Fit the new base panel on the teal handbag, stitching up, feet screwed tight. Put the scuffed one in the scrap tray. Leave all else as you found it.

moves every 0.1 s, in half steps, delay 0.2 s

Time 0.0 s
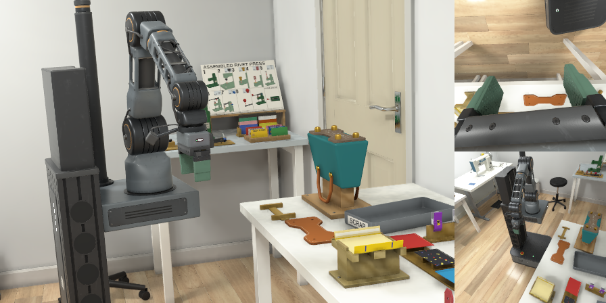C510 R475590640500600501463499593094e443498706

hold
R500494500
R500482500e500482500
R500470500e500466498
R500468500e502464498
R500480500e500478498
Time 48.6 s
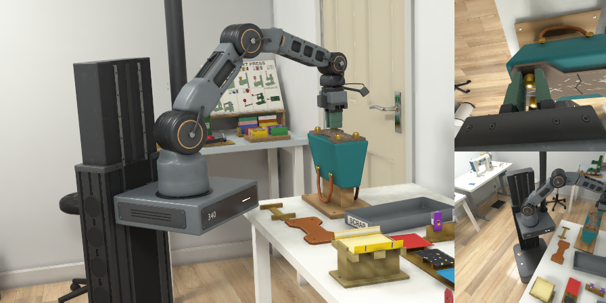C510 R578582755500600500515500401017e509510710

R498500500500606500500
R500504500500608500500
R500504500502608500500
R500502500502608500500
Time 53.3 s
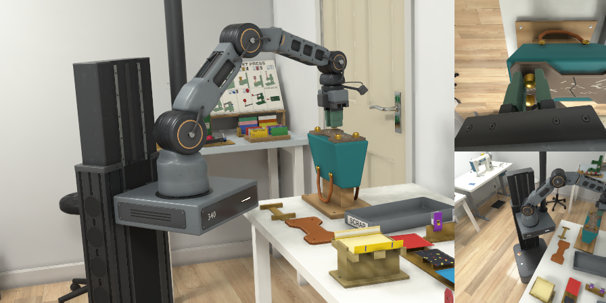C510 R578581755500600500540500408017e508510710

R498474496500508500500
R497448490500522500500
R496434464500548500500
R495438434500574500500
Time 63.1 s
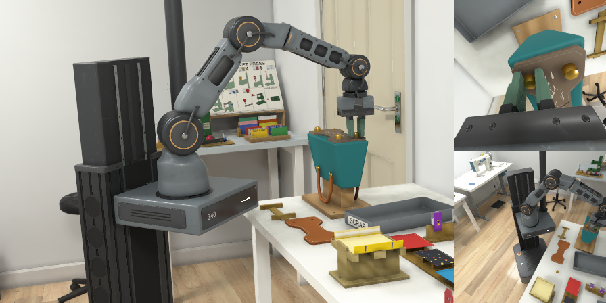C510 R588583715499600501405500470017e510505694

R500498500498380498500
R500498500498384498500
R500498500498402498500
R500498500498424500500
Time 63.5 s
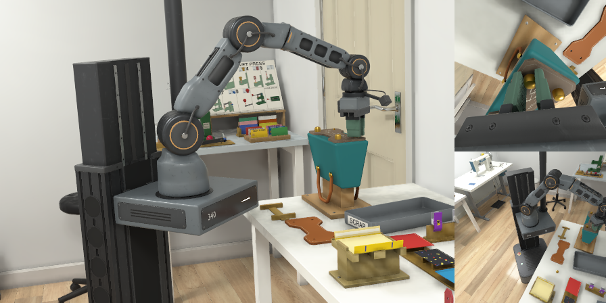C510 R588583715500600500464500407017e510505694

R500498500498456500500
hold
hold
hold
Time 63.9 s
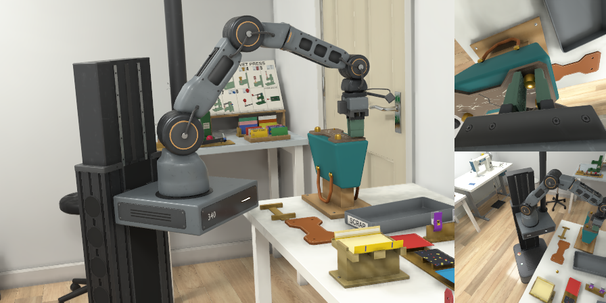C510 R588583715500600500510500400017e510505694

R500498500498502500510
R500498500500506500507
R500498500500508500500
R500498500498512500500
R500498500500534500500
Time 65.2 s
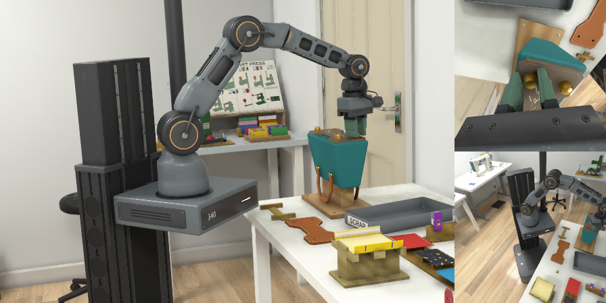C510 R588583715500600500415500448024e510505694

R500500500502620498500
R500498500502618500500
R500500500502618500500
R500500500502620500500
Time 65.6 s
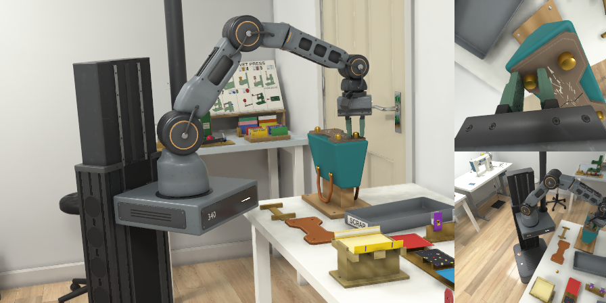C510 R587583715501600500411501545024e509505694

R500500500502620500500
R500500500502620500500
R500500500502618500500
R500500500502618500500
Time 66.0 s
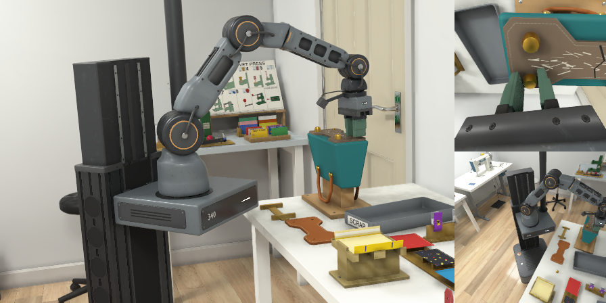C510 R588583715501600500480500598024e509505694

R500500500502618500500
R500500498502618500500
R498498498502620500500
R498498500502620500500
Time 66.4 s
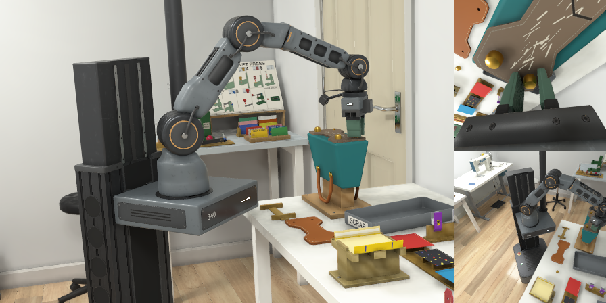C510 R588583715501600500563500577024e509505694

R500500500500618500500
R500500500500618500500
R500500500502618500500
R500500500502620500500
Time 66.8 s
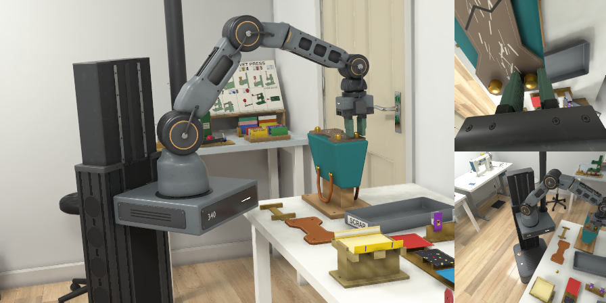C510 R587583715500600500600500510024e509505694

R500500500502616500500
R500500500500598498500
R500500500500576498500
R500500500500544500500
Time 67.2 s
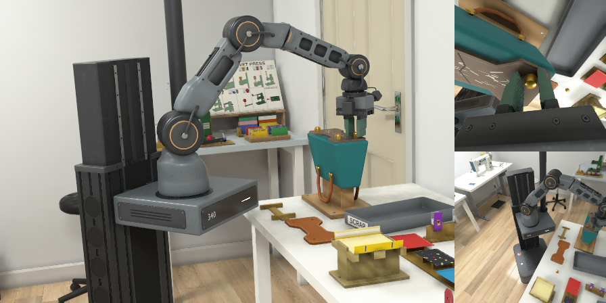C510 R587583715500600500564500423024e509505694

hold
hold
hold
R500500500500496500476
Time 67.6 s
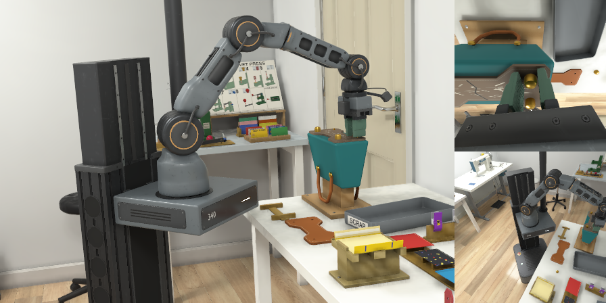C510 R587583715500600500541500409024e510505694

R500500500500494500500
R500500500500494500500
R500500500500488500500
R500500500500466500500
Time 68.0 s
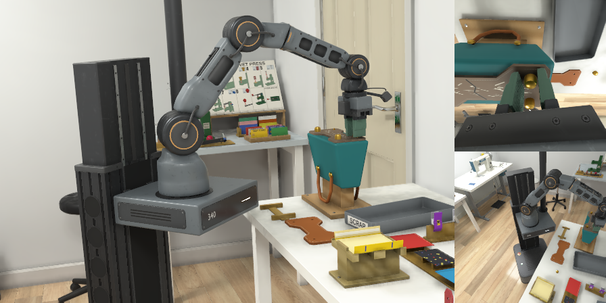C510 R587583715500600500543500410024e510505694

R500500500500440500500
R500500500500412500500
R500500500500390500500
R500500500498382500500
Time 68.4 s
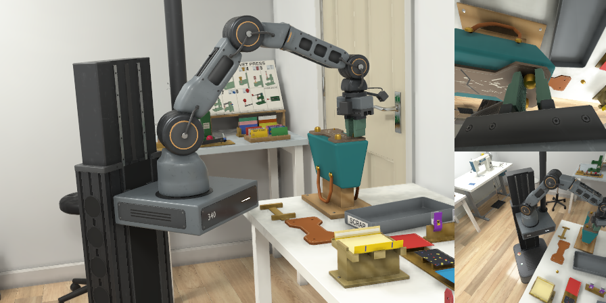C510 R588583715500600500571500429018e509505694

R500500500498382500500
R500500500498382500500
R500500500498380500500
R500500500496380500500
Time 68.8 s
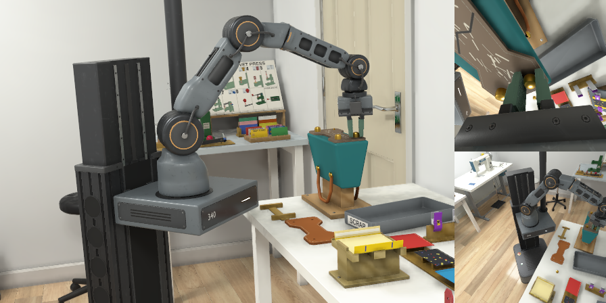C510 R588583715500600501600500509018e509505694

R500500500496380500500
R498500500498382500500
R498500500498382500500
R498500500496380500500
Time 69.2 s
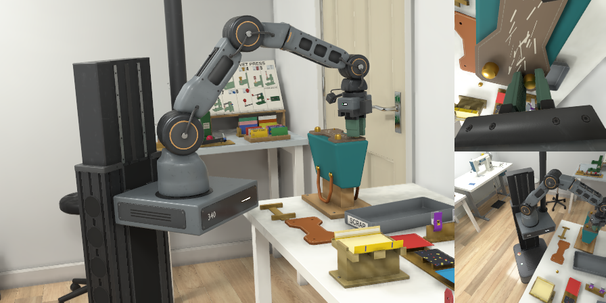C510 R588583715501600501555499583018e509505694

R498498500496382500500
R498498500496382500500
R498498500496380500500
R498498500496380498500
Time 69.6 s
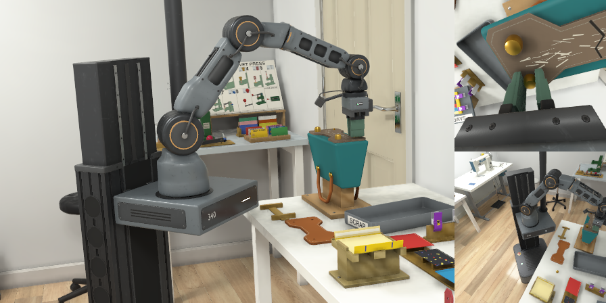C510 R588583715500600501480499598018e509505694

R500498498496382498500
R500498498496380498500
R500498498496380498500
R500498500496382496500
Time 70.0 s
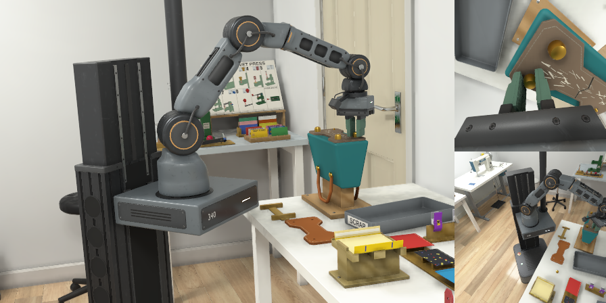C510 R588583715499600501407499536018e510505694

R500498500498382498500
R500498500498380498500
R500498500500380498500
R500498500500382500500
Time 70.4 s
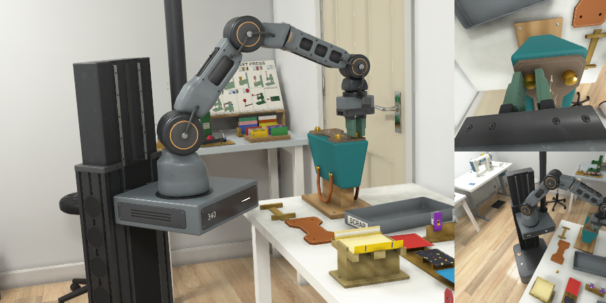C510 R588583715499600500409499459018e510505694

R500498500498384500500
R500498500498400500500
R500498500498424500500
R500498500498458500500
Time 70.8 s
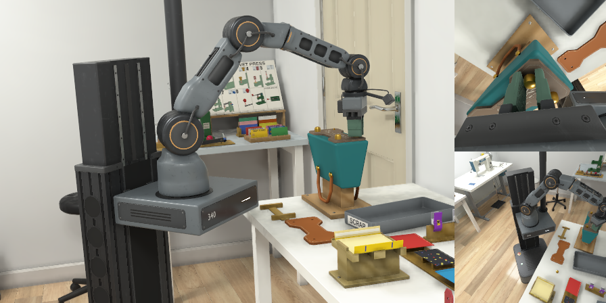C510 R588583715500600500483500401018e510505694

hold
hold
hold
R500498500498502498510
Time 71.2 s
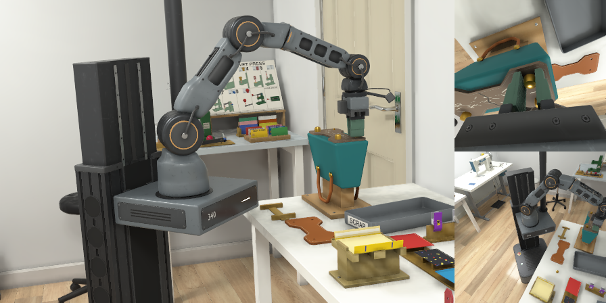C510 R588583715500600501510501400018e510505694

R500498500500504498507
R500498500500506500500
R500498500498512500500
R500498500500534500500
R500500500500562500500
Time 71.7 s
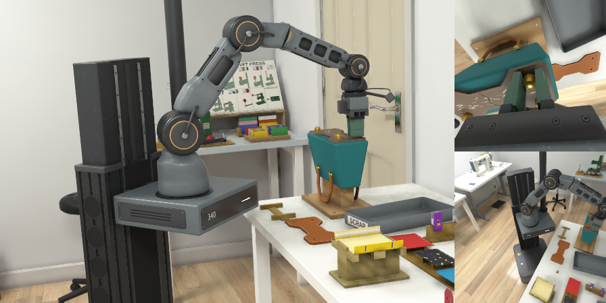C510 R588583715500600500507500400018e509505694

R500502498500590500500
R500502500502608500500
R500500500502618500500
R500500498500620500500
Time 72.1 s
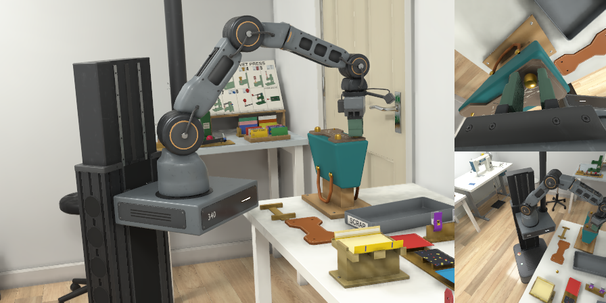C510 R588583715500600500464500407025e510505694

R498500500500618500500
R498500500502618498500
R500498500502618498500
R500498500502618500500
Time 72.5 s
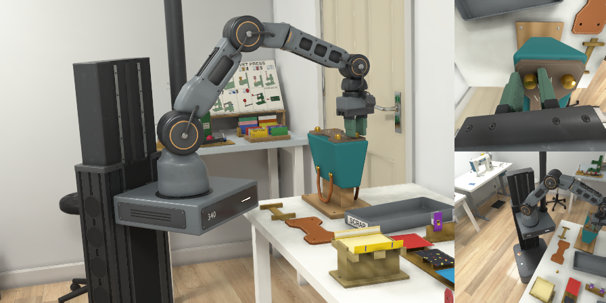C510 R587583715500600500405500469025e510505694

R500500500502620500500
R500500500502620500500
R500500500502618500500
R500500500502618500500
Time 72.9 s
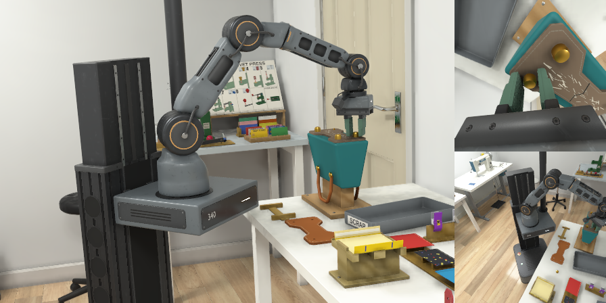C510 R587583715501600500416500555025e509505694

R500500498502620500500
R500500498502620500500
R500500500502618500500
R500500500502618500500
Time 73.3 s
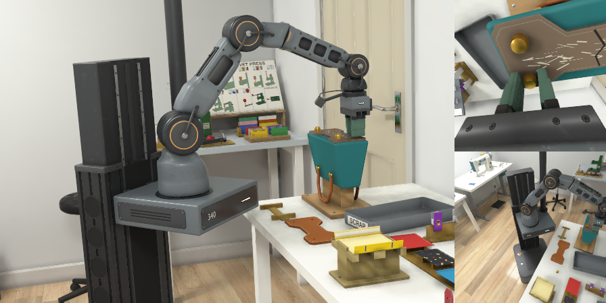C510 R587583715501600500502500600025e509505694

R500500500502620500500
R500500500502620500500
R500500500502620500500
R500500500502618500500
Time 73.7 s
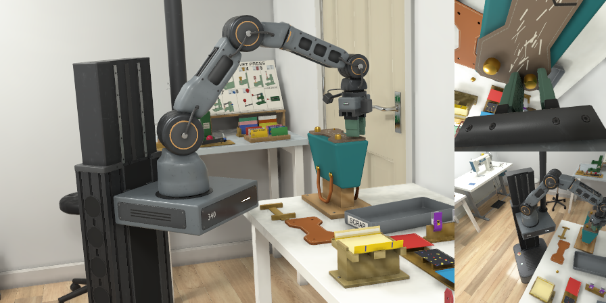C510 R588583715501600500572499570025e509505694

R500500500500618500500
R500500500500618500500
R500500500502620500500
R500498500502616500500
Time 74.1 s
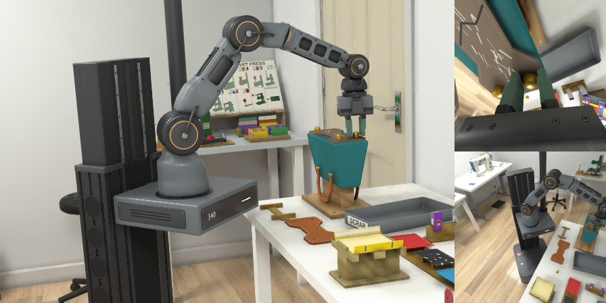C510 R588583715500600500597500477025e510505694

R500498498502600500500
R500500500500576498500
R500500500500542500500
R500500500500514500500
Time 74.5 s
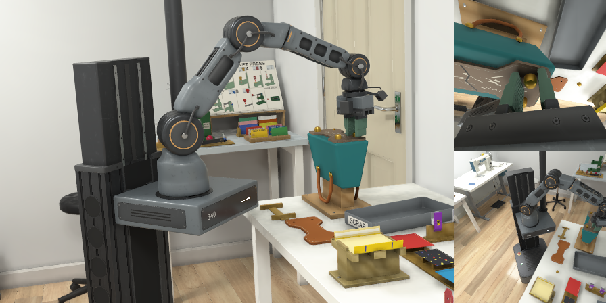C510 R588583715500600500552500414025e509505694

hold
hold
R498500500500496500475
R498500500500494500500
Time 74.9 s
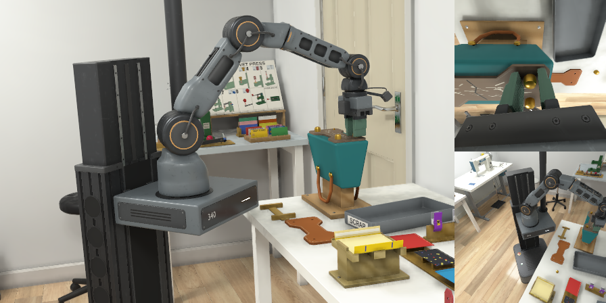C510 R588583715500600500541500409025e509505694

R500500500500494500500
R500500500500488500500
R500500500500466500500
R500500500500440500500
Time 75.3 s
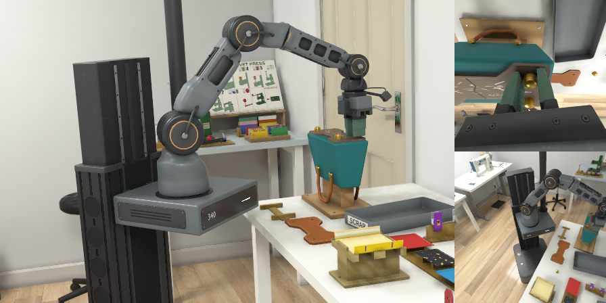C510 R587583715500600500545500411018e509505694

R500500500500412500500
R500500500498392500500
R500500500498382500500
R500500500498380500500
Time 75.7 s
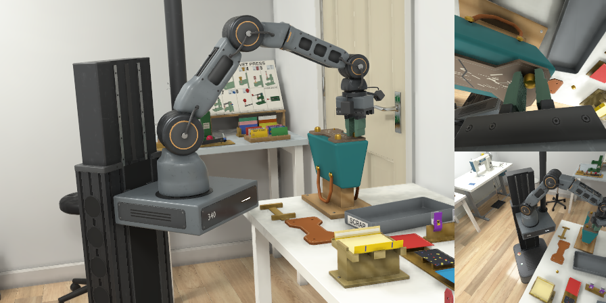C510 R587583715500600500577500437017e509505694

R500500500496382500500
R498500500496382500500
R498500500498380500500
R498500500498380500500
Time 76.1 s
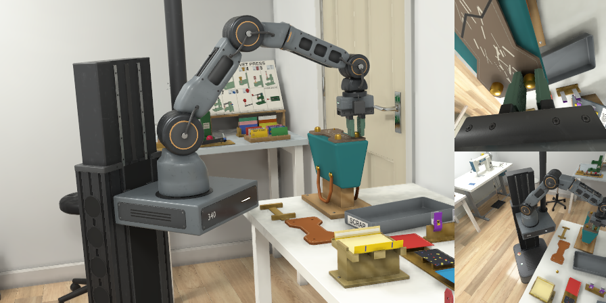C510 R588583715500600500595500530017e509505694

R498500500498382500500
R498500500498380500500
R498500500496380500500
R498500500496382500500
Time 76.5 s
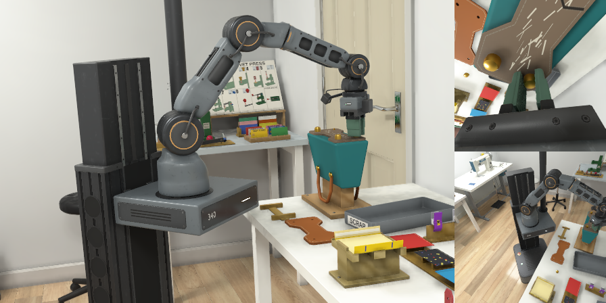C510 R588583715501600501536499593017e509505694

R498500500496382500500
R498500500496380500500
R498500498496380500500
R498500498496382498500
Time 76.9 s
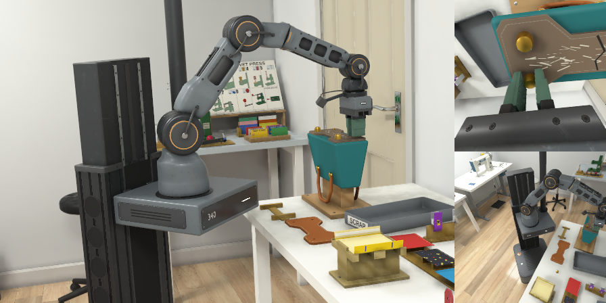C510 R588583715500600502449499586017e510505694

R498500498496380498500
R498500498496380498500
R498500498496380498500
R500500498498380498500
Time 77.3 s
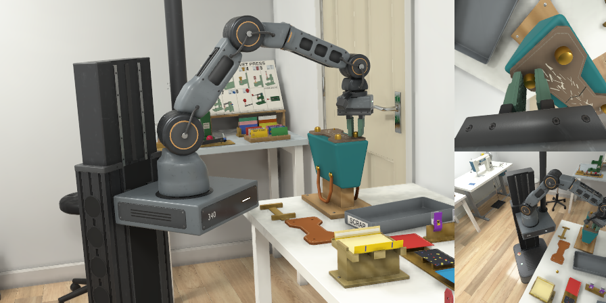C510 R588583715499600501403499525017e510505694

R500498498498382498500
R500498498498382498500
R500498500498382498500
R500498500498384498500
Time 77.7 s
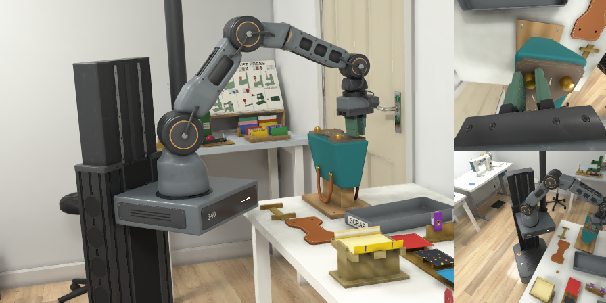C510 R587583715500600500427500431017e509505694

R500498500498400500500
R500498500498424500500
R500500500498458500500
R500500500498486500500
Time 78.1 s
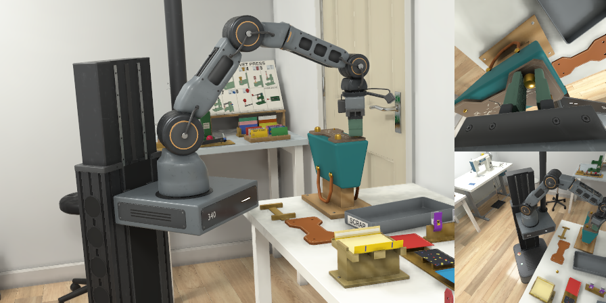C510 R587582715500600500491500400017e509505694

hold
hold
R500500500500502500510
R500500500500506500507
R500500500498508500500
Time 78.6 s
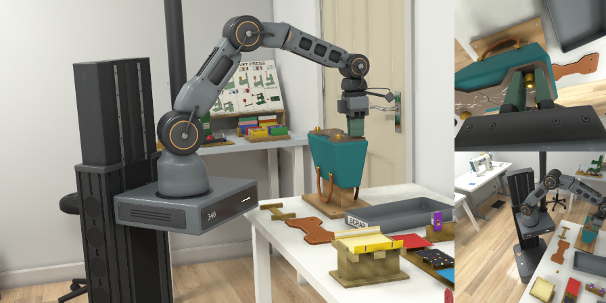C510 R587582715500600501510501400017e509505694

R500500500498512500500
R500500500500534500500
R500500500502560498500
R500500498502588498500
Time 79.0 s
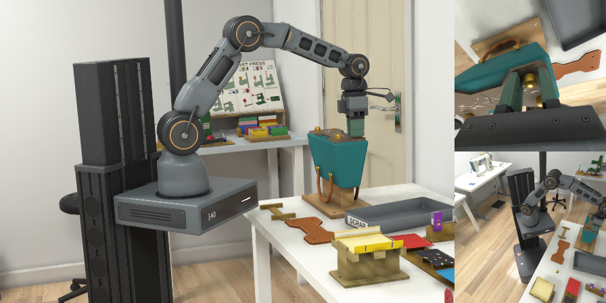C510 R587582715500600500500500400024e510505694

R500498498500608500500
R500498500500618500500
R500500500502620500500
R500500500502620500500
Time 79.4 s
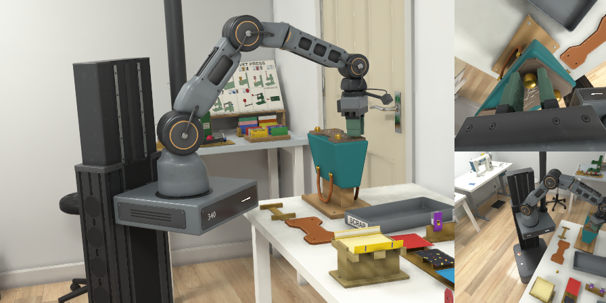C510 R587582715500600500445500416024e509505694

R500500500502618500500
R500500500502618500500
R500500500502618500500
R500500500500618500500
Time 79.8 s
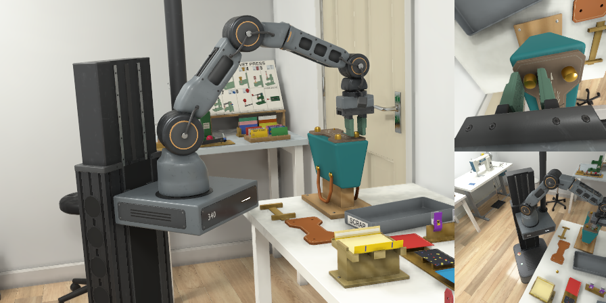C510 R588582715500600500400500502024e509505694

R500500500500620500500
R500500500502620500500
R500500498502618500500
R500500498502618500500
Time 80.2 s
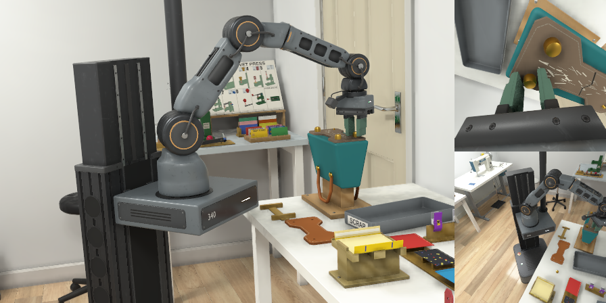C510 R588582715500600500431500572024e509505694

R500500500500620500500
R500498500500620500500
R500500500502618498500
R500500500502618498500
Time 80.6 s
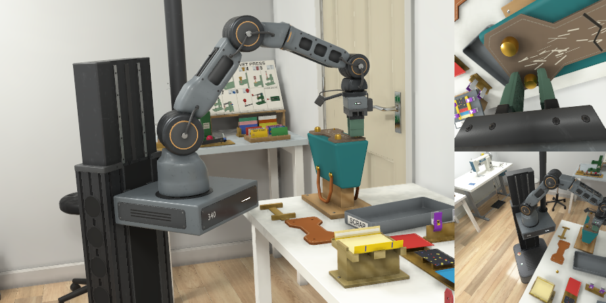C510 R588582715500600500524500597024e510505694

R498500500502620500500
R500500500502620500500
R500500500502618500500
R500498500502618500500
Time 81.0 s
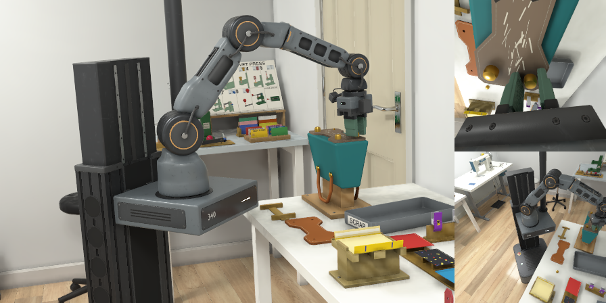C510 R587582715500600500586500552024e509505694

R500500500500620500500
R500500500500618500500
R500500500502616500500
R500500500502600500500
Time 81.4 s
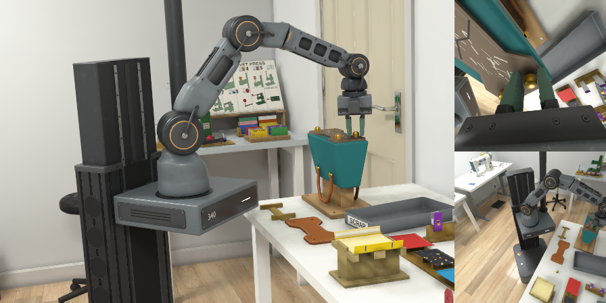C510 R588582715500600500594500466024e509505694

R500500498500576500500
R500500500500542500500
hold
R500500500500502500500
